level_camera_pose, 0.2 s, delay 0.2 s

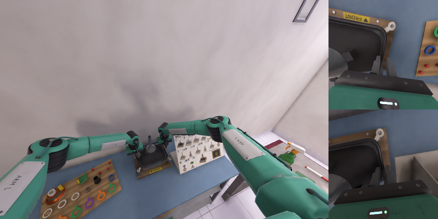R 2 757 556, 0 100 0, 93 -1 37, 18. L -205 754 473, 0 100 0, -93 0 -36, 18. Base. Head -12 34. Camera 861, 0 57 82, 100 0 0
R501689389500600500593499537018 L449689368500600500407500464018 B500500500 E500500

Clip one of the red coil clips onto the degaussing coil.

R501667388501600500593499537018 L442668359501600500407501464018
